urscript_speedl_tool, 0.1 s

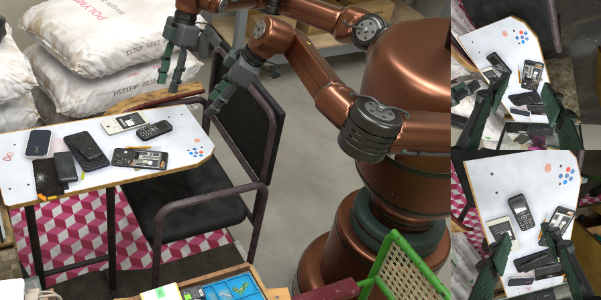R -64 950 1409, -18 94 -28, 56 -13 -82, 53. L 67 885 1235, -43 89 14, -14 9 -99, 56. Camera 1116, 7 65 76, 99 -11 0

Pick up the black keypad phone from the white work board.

speedl(in_tool([-0.089, 0.003, 0.194, 0.12, 0.44, -0.10]), a=5) # right
rq_move(156) # right
speedl(in_tool([-0.055, -0.083, 0.103, 0.21, -0.39, 0.47]), a=5) # left
rq_move(151) # left
